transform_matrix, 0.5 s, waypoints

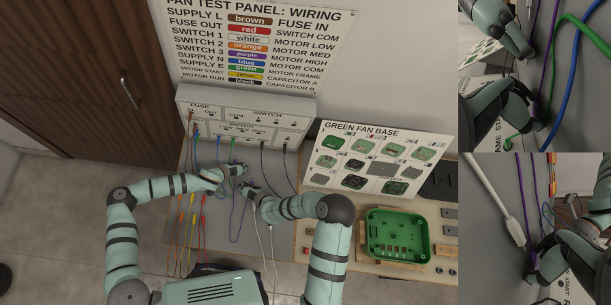R 530 -50 1, 64 -8 -77, 12 99 0, 10, tips 14 23 90, 15 55 91, 6 36 63. L 608 21 1, 63 9 -77, -15 99 -1, 10, tips 13 -23 90, 14 -56 91, 5 -37 62. Base. Camera 223 -11 1146, 35 5 -93, 14 -99 0
right matrix: -0.760 0.123 0.638 0.530 0.092 0.992 -0.081 -0.050 -0.644 -0.003 -0.765 0.001; gripper: 0.010; thumb: 0.014 0.023 0.090; index: 0.015 0.055 0.091; middle: 0.006 0.036 0.063
left matrix: -0.760 -0.149 0.633 0.608 -0.118 0.989 0.091 0.021 -0.640 -0.005 -0.769 0.001; gripper: 0.010; thumb: 0.013 -0.023 0.090; index: 0.014 -0.056 0.091; middle: 0.005 -0.037 0.062
base: 0.000 0.000 0.000

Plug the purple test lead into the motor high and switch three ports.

right matrix: -0.760 0.122 0.638 0.531 0.091 0.993 -0.081 -0.050 -0.643 -0.003 -0.766 0.000; gripper: 0.002; thumb: 0.015 0.028 0.090; index: 0.016 0.049 0.091; middle: 0.006 0.036 0.062
left matrix: -0.760 -0.150 0.632 0.608 -0.117 0.989 0.093 0.021 -0.639 -0.003 -0.769 -0.001; gripper: 0.000; thumb: 0.017 -0.045 0.081; index: 0.019 -0.036 0.081; middle: 0.005 -0.036 0.057
